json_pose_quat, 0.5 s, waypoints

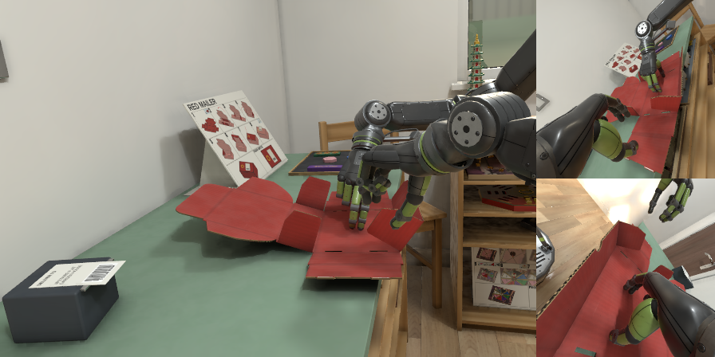R 481 -108 797, 20 3 -98, -4 100 2, 78, tips 15 0 124, 24 93 125, 7 93 126, -10 40 66, -22 39 59. L 400 148 905, 36 -19 -91, -62 68 -39, 45, tips 15 -17 124, 24 -77 125, 6 -77 126, -10 -40 66, -22 -39 60. Base. Camera 327 803 1132, 35 -90 -25, -94 -34 -10
{"right": {"position": [0.481, -0.108, 0.797], "rotation": [0.101, -0.018, 0.995, 0.013], "gripper": 0.078, "thumb": [0.015, 0.000, 0.124], "index": [0.024, 0.093, 0.125], "middle": [0.007, 0.093, 0.126], "ring": [-0.010, 0.040, 0.066], "little": [-0.022, 0.039, 0.059]}, "left": {"position": [0.400, 0.148, 0.905], "rotation": [0.135, -0.368, 0.906, -0.161], "gripper": 0.045, "thumb": [0.015, -0.017, 0.124], "index": [0.024, -0.077, 0.125], "middle": [0.006, -0.077, 0.126], "ring": [-0.010, -0.040, 0.066], "little": [-0.022, -0.039, 0.060]}, "base": [0.000, 0.000, 0.000]}

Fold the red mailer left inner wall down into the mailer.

{"right": {"position": [0.478, -0.108, 0.784], "rotation": [0.098, -0.018, 0.995, -0.002], "thumb": [0.016, 0.003, 0.125], "index": [0.025, 0.098, 0.125], "little": [-0.021, 0.039, 0.059]}, "left": {"position": [0.331, 0.177, 0.857], "rotation": [0.171, -0.500, 0.810, -0.254], "index": [0.024, -0.077, 0.126], "little": [-0.021, -0.039, 0.060]}}
